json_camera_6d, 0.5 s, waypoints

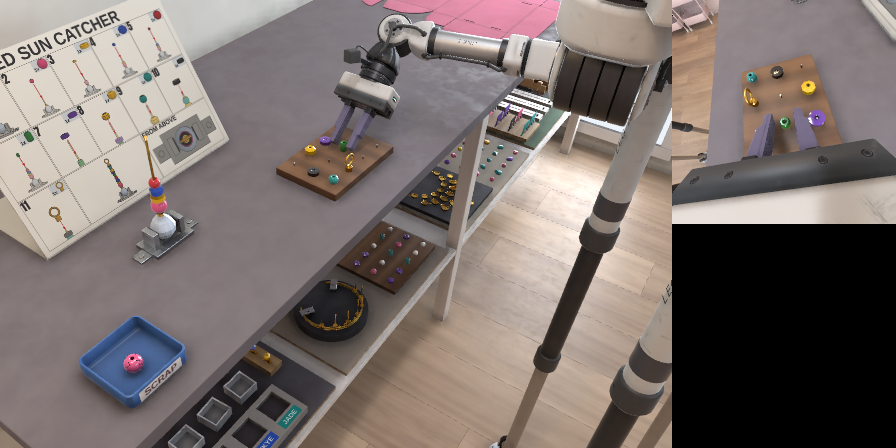R 15 -158 1197, -45 89 -3, -81 -39 44, 27. Camera 696, 3 -76 -65
{"arm": {"position": [0.015, -0.158, 1.197], "rotation": [-0.379, -0.223, -0.898, -0.808, -0.394, 0.439], "gripper": 0.027}}

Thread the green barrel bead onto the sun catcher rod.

{"arm": {"position": [0.015, -0.154, 1.200], "rotation": [-0.380, -0.222, -0.898, -0.807, -0.395, 0.439], "gripper": 0.000}}
